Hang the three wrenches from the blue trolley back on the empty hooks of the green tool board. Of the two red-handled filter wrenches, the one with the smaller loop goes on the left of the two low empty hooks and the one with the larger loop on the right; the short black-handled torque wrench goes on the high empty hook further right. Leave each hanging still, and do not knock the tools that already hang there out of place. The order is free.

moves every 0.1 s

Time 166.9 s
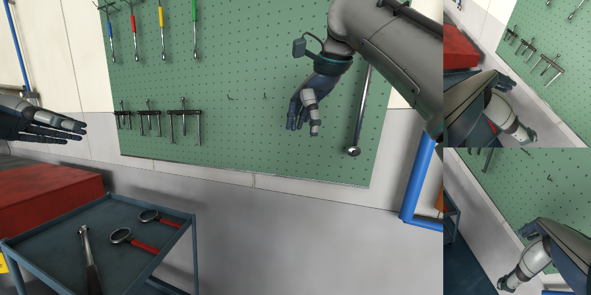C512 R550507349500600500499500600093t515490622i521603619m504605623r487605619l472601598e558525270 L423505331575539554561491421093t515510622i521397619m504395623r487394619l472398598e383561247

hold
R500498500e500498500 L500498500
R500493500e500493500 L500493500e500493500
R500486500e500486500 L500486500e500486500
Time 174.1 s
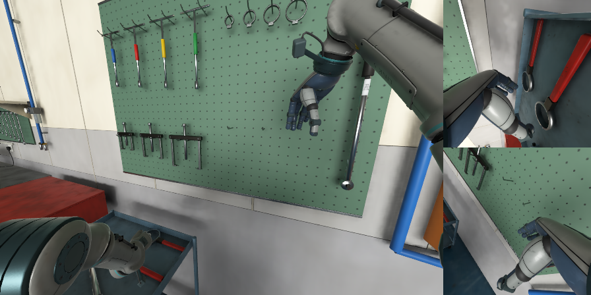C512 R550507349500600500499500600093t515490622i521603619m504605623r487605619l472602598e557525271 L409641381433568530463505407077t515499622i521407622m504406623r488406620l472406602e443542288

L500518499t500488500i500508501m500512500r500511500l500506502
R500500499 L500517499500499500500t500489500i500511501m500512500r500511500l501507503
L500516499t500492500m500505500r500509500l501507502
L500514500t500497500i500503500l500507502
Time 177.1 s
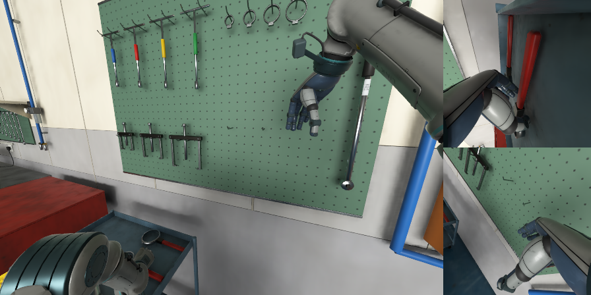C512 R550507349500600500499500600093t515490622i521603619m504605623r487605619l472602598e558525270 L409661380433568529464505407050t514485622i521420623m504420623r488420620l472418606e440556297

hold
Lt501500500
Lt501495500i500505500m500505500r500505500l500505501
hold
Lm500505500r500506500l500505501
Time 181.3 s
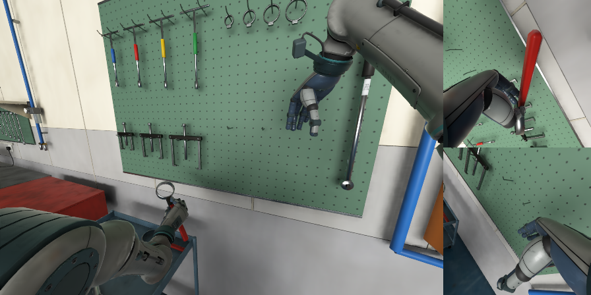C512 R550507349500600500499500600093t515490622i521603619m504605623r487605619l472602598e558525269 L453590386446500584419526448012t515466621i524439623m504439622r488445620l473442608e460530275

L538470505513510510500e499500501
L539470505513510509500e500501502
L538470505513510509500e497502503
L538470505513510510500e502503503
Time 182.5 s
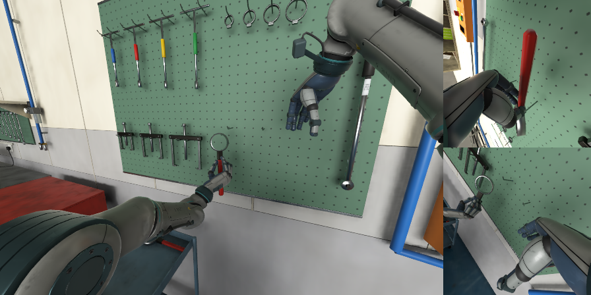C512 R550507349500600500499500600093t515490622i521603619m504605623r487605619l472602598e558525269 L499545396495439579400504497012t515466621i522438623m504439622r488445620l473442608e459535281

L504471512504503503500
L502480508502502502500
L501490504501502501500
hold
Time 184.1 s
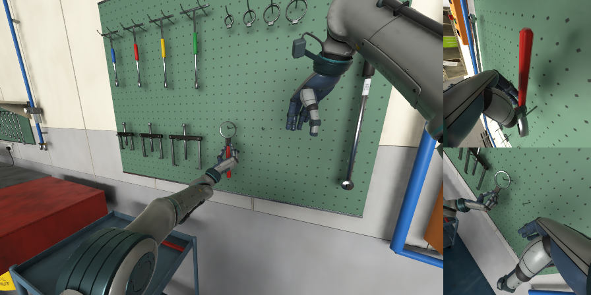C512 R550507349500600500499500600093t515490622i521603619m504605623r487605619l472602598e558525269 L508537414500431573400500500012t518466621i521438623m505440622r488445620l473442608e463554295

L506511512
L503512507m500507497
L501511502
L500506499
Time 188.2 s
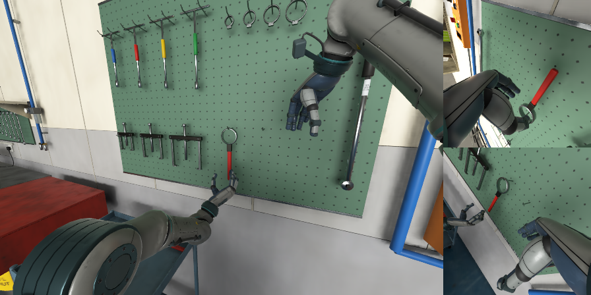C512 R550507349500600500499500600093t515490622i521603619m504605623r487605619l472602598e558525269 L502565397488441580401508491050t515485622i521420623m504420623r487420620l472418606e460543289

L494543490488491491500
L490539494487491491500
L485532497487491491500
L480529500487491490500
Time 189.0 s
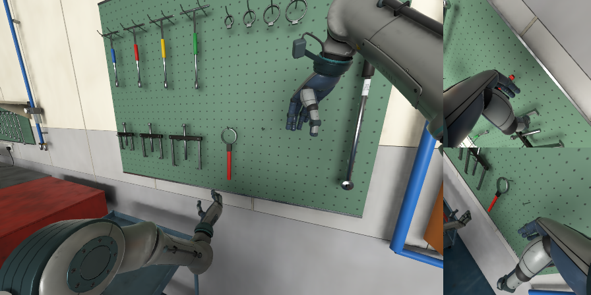C512 R550507349500600500499500600093t515490622i521603619m504605623r487605619l472602598e558525269 L482591397453482587413524458050t515485622i521420623m504420623r487420620l472418606e453544290

L467514510487491491500
L466514510487491491500
L466514510487491490500
L466515510487491490500
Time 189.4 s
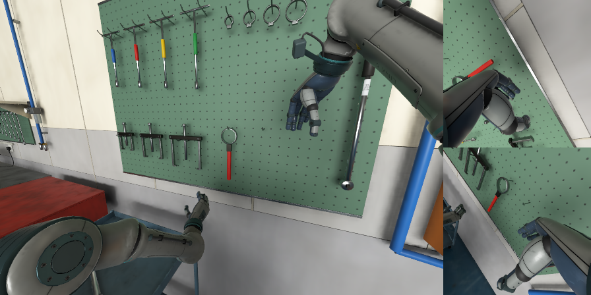C512 R550507349500600500499500600093t515490622i521603619m504605623r487605619l472602598e558525269 L467598402441506580423526442050t515485622i521420623m504420623r487420620l473418606e444544290

L467515510487492491500
L466514510487492491500
L466514510487491491500
L466514510487491491500e483507502
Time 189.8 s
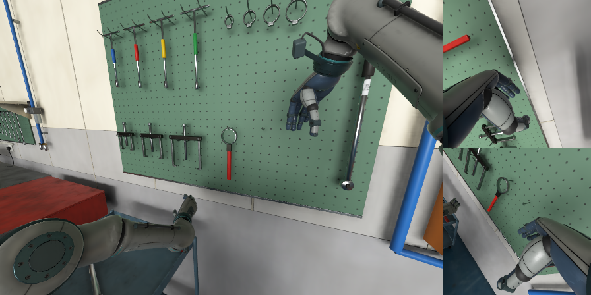C512 R550507349500600500499500600093t515490622i521603619m504605623r487605619l472602598e558525269 L452606406433529568435523427050t515485622i521420623m504420623r487420620l473418606e437546290

L466515510487491490500e483509502
L465515511487491490500
L465515511487491491500
L466516511487491491500
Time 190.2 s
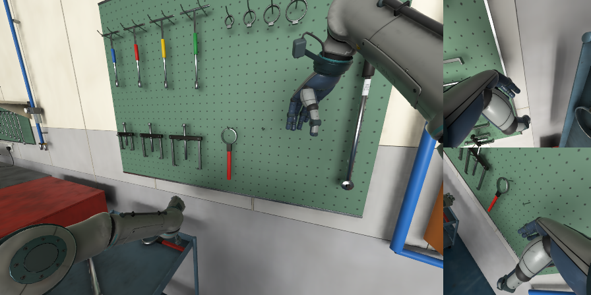C512 R550507349500600500499500600093t515490622i521603619m504605623r487605619l472602598e558525270 L436613410431551551449515415050t515485622i521420623m504420623r487420620l473418606e432550292

L469522510488492491500
L473529509489492491500
L483536506491494493500
L494538503494496495500
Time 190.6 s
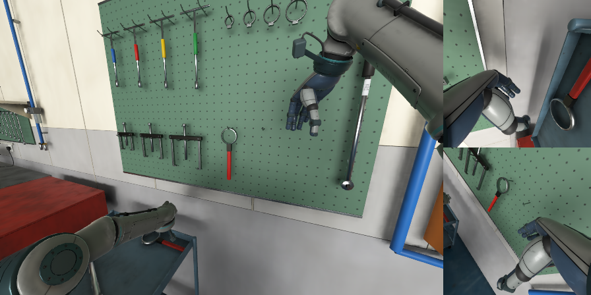C512 R550507349500600500499500600093t515490622i521603619m504605623r487605619l472602598e558525270 L427625412432564536459508409050t515485622i521420623m504420623r487420620l473418606e431558296

L499531501496497497500
L500521500498498498500
L500510500499499499500
hold
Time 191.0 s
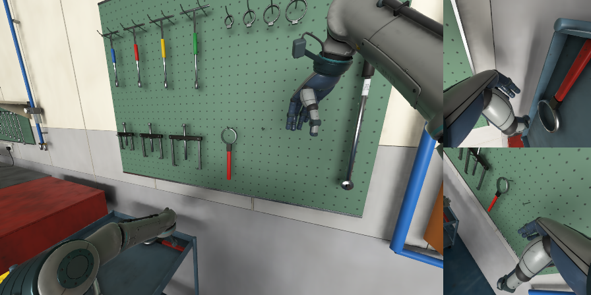C512 R550507349500600500499500600093t515490622i521603619m504605623r487605619l472602598e558525270 L427635412434568531462505408050t515485622i521420623m504420623r487420620l473418606e432564299

hold
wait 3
L501501500
hold
hold
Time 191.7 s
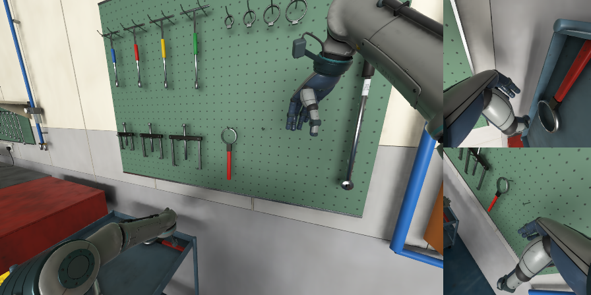C512 R550507349500600500499500600093t515490622i521603619m504605623r487605619l472602598e558525270 L427636412434568531462505408050t515485622i521420623m504420623r487420620l473418606e432564299

hold
L497510502t500495499i500503500m500501499r500504500l500505501
L495521503t501484497i499509500m500505499
L493531504500499500500t500494499i500503500m500502500
L493536504t501485496i500509499m500505499
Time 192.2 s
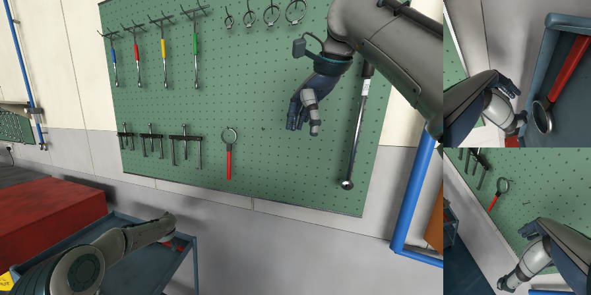C512 R550507349500600500499500600093t515490622i521603619m504605623r487605619l472602598e558525270 L425643414433568530463505407035t515475620i521426623m504423622r488424620l473422607e433570301

L495535503t500502501i500502500m500500501
L498530502t501492499i500507500m500503500
L500524501t499510503i500496501m500500501
L500518500i500495500
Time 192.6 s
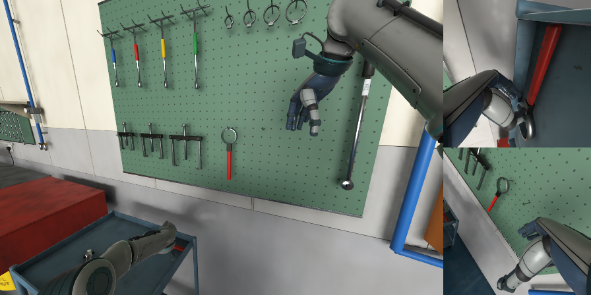C512 R550507349500600500499500600093t515490622i521603619m504605623r487605619l472602598e558525270 L424657414433568530463505407028t516471620i521430623m504425623r488424620l473422607e435580304

L500510500
hold
hold
hold
L500501500
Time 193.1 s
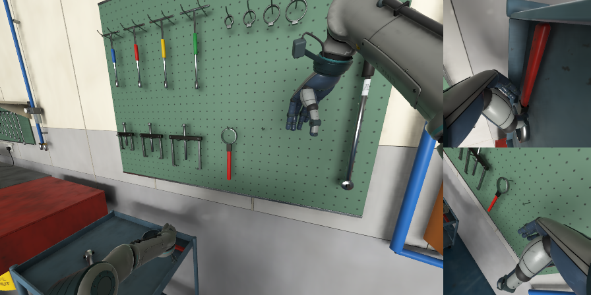C512 R550507349500600500499500600093t515490622i521603619m504605623r487605619l472602598e558525270 L424660414433568530463505407040t515480622i521425623m504425623r488424620l473422607e435582304

L500503500
L500505500
L500505500
L500505500
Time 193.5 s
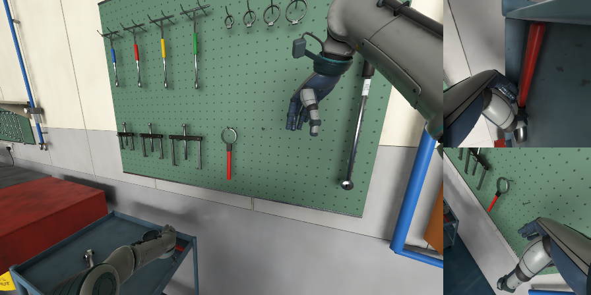C512 R550507349500600500499500600093t515490622i521603619m504605623r487605619l472602598e558525270 L424661414433568530463505407040t515480622i521425623m504425623r488424620l473422607e436583304

L500504500
L500506500
L500500500t501500500
hold
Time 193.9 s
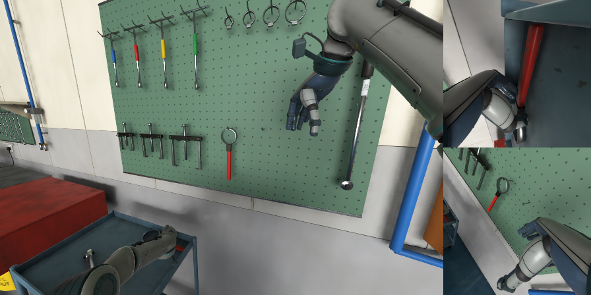C512 R550507349500600500499500600093t515490622i521603619m504605623r487605619l472602598e558525270 L424662414433568530463505407040t514480622i521425623m504425623r488424620l473422607e436584304

hold
hold
hold
hold
Lt500495500i500503501m500506500r500506500l500505501
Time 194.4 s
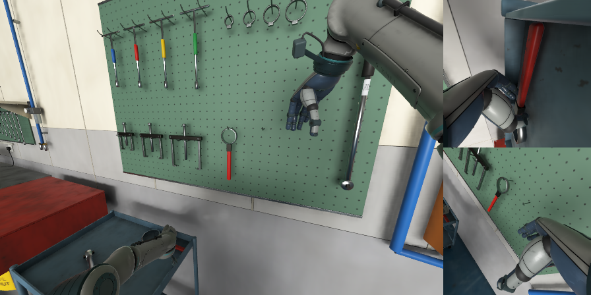C512 R550507349500600500499500600093t515490622i521603619m504605623r487605619l472602598e558525270 L424662414433568530463505407040t515480622i521425623m504425623r488424620l473422607e436584304

Li500503500
Lt500495500i500506500m500506500r500506500l500505500
Lt500496500i500509500m500506500r500506500l500503500
Lt500496500i500506500m500506500r500506500l500504500
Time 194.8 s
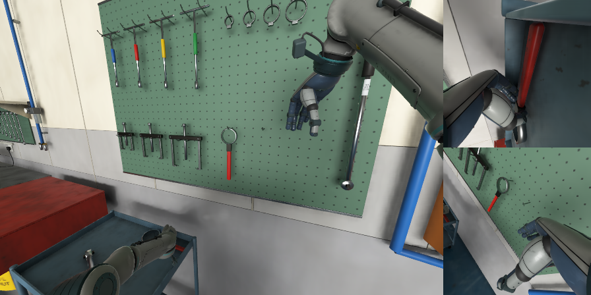C512 R550507349500600500499500600093t515490622i521603619m504605623r487605619l472602598e558525270 L424661414433568530463505407028t515474622i521430623m504433623r488432620l473429608e436584304

Lt500496500i500508499m500506500r500506500l500506500
Lt500495500i501509499m500506500r500506500
Lt500495500m500501500r500506500l500505500
Lt500500499m500500499r500506500l500505500
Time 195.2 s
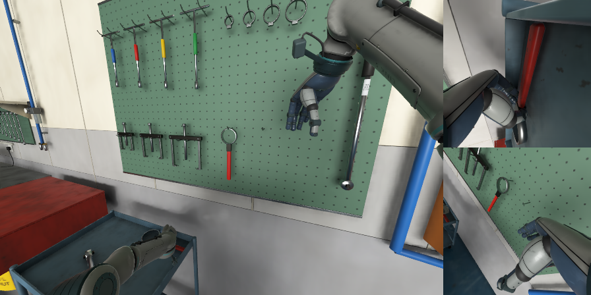C512 R550507349500600500499500600093t515490622i521603619m504605623r487605619l472602598e558525270 L424661414433568530463505407019t515471623i521438623m504437624r488440620l473435608e436584304

Lt501491497i500503499m500505498l500507500
Lt503476490i499511497m500511496
Lt505463482i499519494m501514495
Lt506461479i499521493m501515494
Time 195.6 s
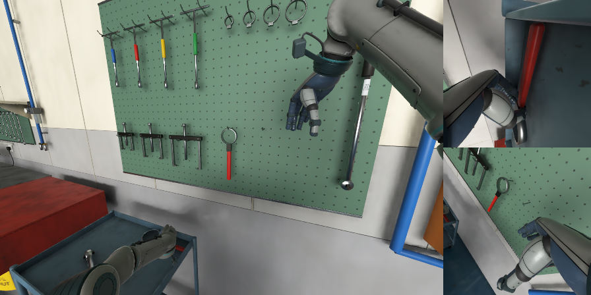C512 R550507349500600500499500600093t515490622i521603619m504605623r487605619l472602598e558525270 L424661414433568530463505407016t515469622i521439623m504437623r488443620l473442608e436584304

Li499522492r500501500l500501500
Lt505462479m501517493
hold
Li498523492
L500496499
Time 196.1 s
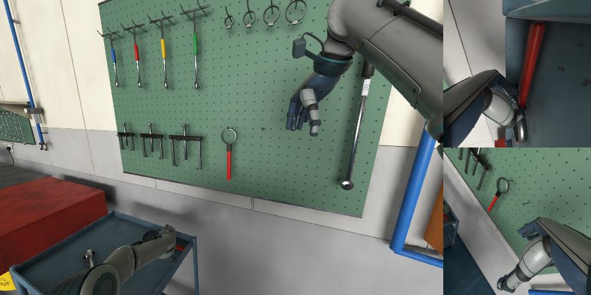C512 R550507349500600500499500600093t515490622i521603619m504605623r487605619l472602598e558525270 L423661415433568531463506407015t516468622i523439623m505437624r488444620l473443608e436584304

L501485499
L500471499501501500500
L501456499503502501500m500513495
L500448496505504503500
